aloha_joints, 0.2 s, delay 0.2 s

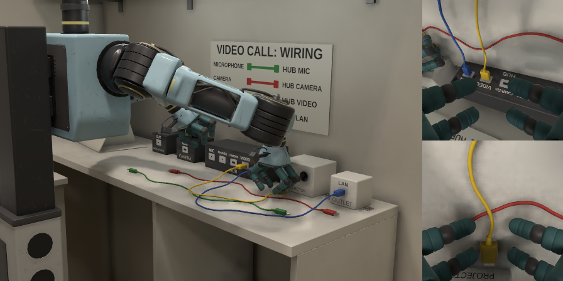R joints 59 49 -71 96 70 -87 -49, 485 -235 865, 0 0 -100, -5 100 0, 31, tips 19 -24 109, 19 23 109, -19 23 109, -19 -23 109. L joints 57 31 -73 125 36 -81 -6, 444 -16 971, 51 -34 -79, 10 94 -34, 28, tips 19 22 109, 19 -22 109, -19 -22 109, -19 22 109. Torso joints 723. Base. Camera -564 -1172 1297, 65 73 -20, 75 -66 0
[0.991, 0.542, -1.268, 2.176, 0.630, -1.406, -0.097, 0.25, 0.019, 0.022, 0.109, 0.019, -0.022, 0.109, -0.019, -0.022, 0.109, -0.019, 0.022, 0.109, 1.024, 0.856, -1.238, 1.667, 1.217, -1.510, -0.858, 0.27, 0.019, -0.024, 0.109, 0.019, 0.023, 0.109, -0.019, 0.023, 0.109, -0.019, -0.023, 0.109, 0.723, 0.000, 0.000, 0.000]

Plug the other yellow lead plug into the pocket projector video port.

[0.991, 0.542, -1.268, 2.175, 0.631, -1.406, -0.097, 0.25, 0.019, 0.022, 0.109, 0.019, -0.022, 0.109, -0.019, -0.023, 0.109, -0.019, 0.022, 0.109, 1.026, 0.812, -1.244, 1.628, 1.203, -1.507, -0.855, 0.28, 0.019, -0.024, 0.109, 0.019, 0.023, 0.109, -0.019, 0.023, 0.110, -0.019, -0.023, 0.110, 0.723, 0.000, 0.000, 0.000]
